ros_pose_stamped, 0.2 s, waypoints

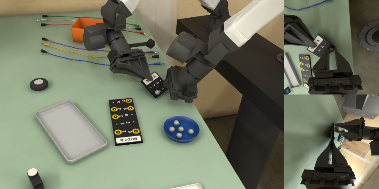R 448 -67 34, -16 86 -49, -25 45 86, 5. L 399 -35 24, 25 -45 -86, -92 16 -35, 17. Camera 776 644 563, -32 -73 -60, -93 38 3
right_pose: {position: {x: 0.4478, y: -0.0672, z: 0.0342}, orientation: {x: 0.149, y: -0.851, z: -0.504, w: 0.005}}
right_gripper: {position: 0.0053}
left_pose: {position: {x: 0.3986, y: -0.0348, z: 0.0236}, orientation: {x: 0.594, y: -0.759, z: 0.262, w: 0.041}}
left_gripper: {position: 0.0175}

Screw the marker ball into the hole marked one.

right_pose: {position: {x: 0.4477, y: -0.0671, z: 0.0343}, orientation: {x: 0.148, y: -0.851, z: -0.504, w: 0.005}}
right_gripper: {position: 0.0000}
left_pose: {position: {x: 0.3982, y: -0.0340, z: 0.0251}, orientation: {x: 0.543, y: -0.796, z: 0.266, w: 0.021}}
left_gripper: {position: 0.0146}
